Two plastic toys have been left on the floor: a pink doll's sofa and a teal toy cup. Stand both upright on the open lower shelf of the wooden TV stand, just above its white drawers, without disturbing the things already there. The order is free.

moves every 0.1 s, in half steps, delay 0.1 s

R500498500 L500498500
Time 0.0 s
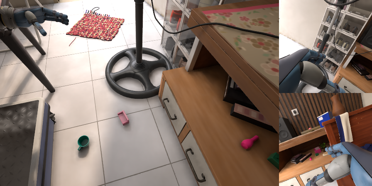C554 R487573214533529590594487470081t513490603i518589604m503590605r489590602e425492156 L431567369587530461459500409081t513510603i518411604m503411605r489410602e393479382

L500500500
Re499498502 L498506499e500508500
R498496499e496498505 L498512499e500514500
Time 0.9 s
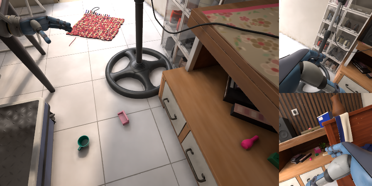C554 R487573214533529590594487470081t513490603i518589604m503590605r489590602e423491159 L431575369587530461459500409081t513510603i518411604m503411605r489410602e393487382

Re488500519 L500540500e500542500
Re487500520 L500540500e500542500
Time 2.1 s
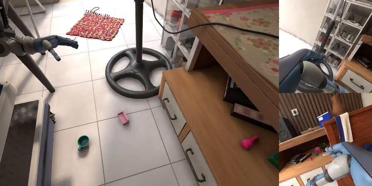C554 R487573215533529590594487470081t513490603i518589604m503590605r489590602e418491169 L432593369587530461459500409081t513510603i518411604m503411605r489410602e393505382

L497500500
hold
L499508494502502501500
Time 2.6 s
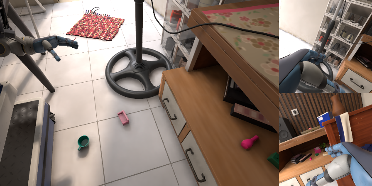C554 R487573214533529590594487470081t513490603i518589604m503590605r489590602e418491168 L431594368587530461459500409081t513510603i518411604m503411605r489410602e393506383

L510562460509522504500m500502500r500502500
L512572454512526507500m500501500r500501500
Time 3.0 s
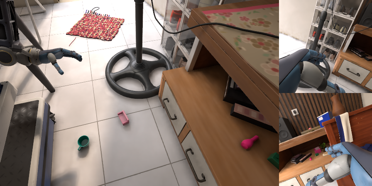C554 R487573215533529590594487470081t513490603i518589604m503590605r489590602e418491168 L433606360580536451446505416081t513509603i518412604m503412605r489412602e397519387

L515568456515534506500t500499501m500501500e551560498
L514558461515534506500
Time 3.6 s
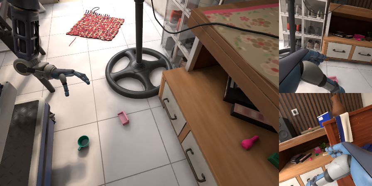C554 R487573215533529590594487470081t513490603i518589604m503590605r489590602e418491169 L436627347553552433418511445081t513508604i518413605m503413605r490413602e413535385

L503546462515532506500t500492502i500504501m500503500r500501500
L504548458517532508500t500498500i500502500m500501500
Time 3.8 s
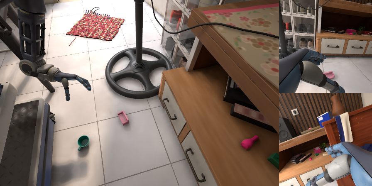C554 R487573214533529590594487470081t513490603i518589604m503590605r489590602e418491169 L436631344545556430412511453081t513507604i518414605m503414605r490414602e416536384

L503554452517532508500t500502500i500500499m500501500r500501500
L501560446514532508500i500498499e554544471
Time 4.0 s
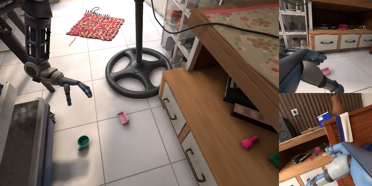C554 R487573214533529590594487470081t513490603i518589604m503590605r489590602e418491169 L436637339535561429407512464074t513502605i518417606m503415605r490414602e420539382

L500568440514532508500t500501500i500499500r500501500e556554465
L497572433514532508500r500501500
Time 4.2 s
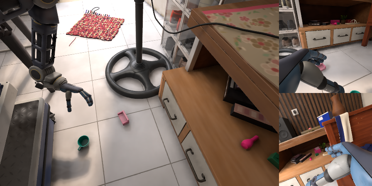C554 R487573215533529590594487470081t513490603i518589604m503590605r489590602e418491169 L436643334525565429403511476077t513506605i518416605m503415605r490414602e426544379

L497574430514530505500i500501500m500501500r500501500
L495572434512526504500
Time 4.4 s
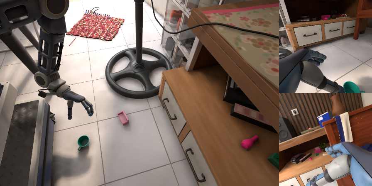C554 R487573215533529590594487470081t513490603i518589604m503590605r489590602e418492169 L436651327514570430401509489078t513506605i518415605m503415605r490415602e432550375

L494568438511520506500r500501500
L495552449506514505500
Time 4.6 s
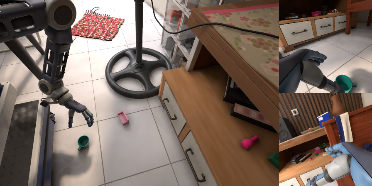C554 R487573215533529590594487470081t513490603i518589604m503590605r489590602e418491169 L435659319506573432400508499076t513505605i518417605m503416605r490415602e436557371

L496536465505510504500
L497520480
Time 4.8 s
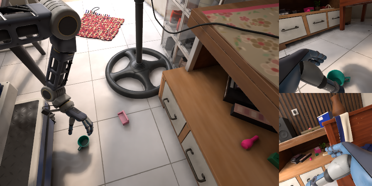C554 R487573214533529590594487470081t513490603i518589604m503590605r489590602e418491169 L434666314501575433400506505076t513505605i518416605m503416605r490416602e438562368

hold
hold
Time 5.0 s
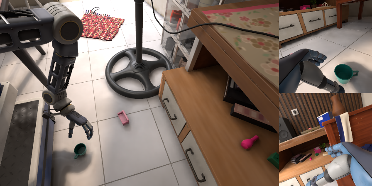C554 R487573214533529590594487470081t513490603i518589604m503590605r489590602e418491169 L433668311499576435400505507076t513505605i518416605m503416605r490416602e439565366

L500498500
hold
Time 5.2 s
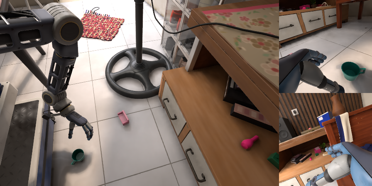C554 R487573214533529590594487470081t513490603i518589604m503590605r489590602e418491169 L433668311499576435400505507076t513505605i518416605m503416605r490416602e439565366

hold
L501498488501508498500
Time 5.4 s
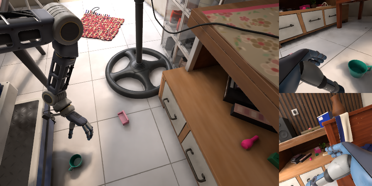C554 R487573214533529590594487470081t513490603i518589604m503590605r489590602e418491169 L433668311499576435400505507076t513505605i518416605m503416605r490416602e439565366

L503498475504514498500
L505500466507522498500e537492463
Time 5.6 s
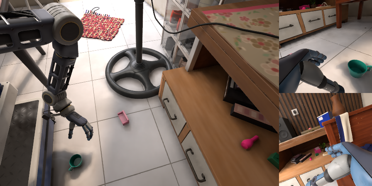C554 R487573214533529590594487470081t513490603i518589604m503590605r489590602e418491169 L433668310498576435401505509076t513505605i518416605m503416605r490416602e440565365

L505500466508530499500
L506498465508532499500
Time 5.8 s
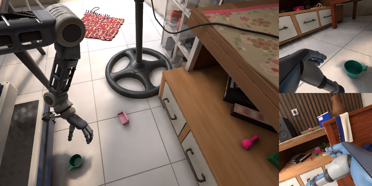C554 R487573215533529590594487470081t513490603i518589604m503590605r489590602e418491169 L434669307494577437402506517076t513505605i518416605m503416605r490416602e443564362

L506498465507530498500
L504498468506524499500
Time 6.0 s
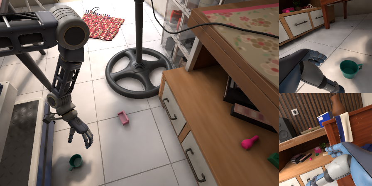C554 R487573215533529590594487470081t513490603i518589604m503590605r489590602e418491169 L434669303487579441404506529076t513505605i518416605m503416605r490416602e448563357

L502498474504516498500
L502498484503508500500
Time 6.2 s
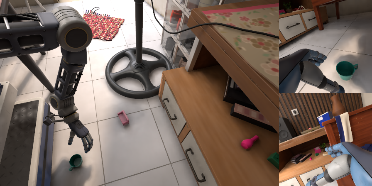C554 R487573215533529590594487470081t513490603i518589604m503590605r489590602e418491169 L434669300482581444407505537076t513505605i518416605m503416605r490416602e451561353

hold
hold
